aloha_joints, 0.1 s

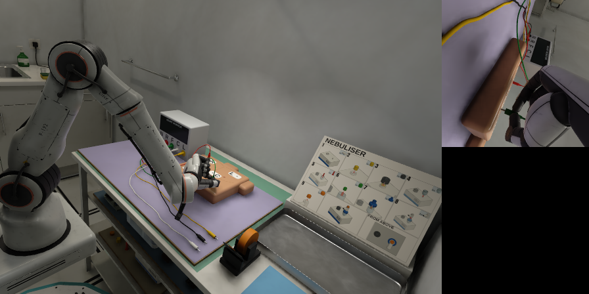R joints 41 17 129 79 79 114, 624 -184 899, 93 -20 -31, 22 97 3, 0, tips 24 52 155, 26 78 157, 9 64 89, -14 61 80, -32 59 72. Torso joints 400. Base. Camera -98 -721 1424, 74 54 -39, 64 -75 16
[0.721, 0.295, 2.256, 1.387, 1.372, 1.995, 0.00, 0.024, 0.052, 0.155, 0.026, 0.078, 0.157, 0.009, 0.064, 0.089, -0.014, 0.061, 0.080, -0.032, 0.059, 0.072, 0.400, 0.000, 0.000, 0.000]

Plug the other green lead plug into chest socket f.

[0.717, 0.304, 2.252, 1.392, 1.371, 1.991, 0.00, 0.027, 0.066, 0.149, 0.029, 0.065, 0.149, 0.009, 0.064, 0.089, -0.014, 0.061, 0.079, -0.031, 0.059, 0.073, 0.400, 0.000, 0.000, 0.000]
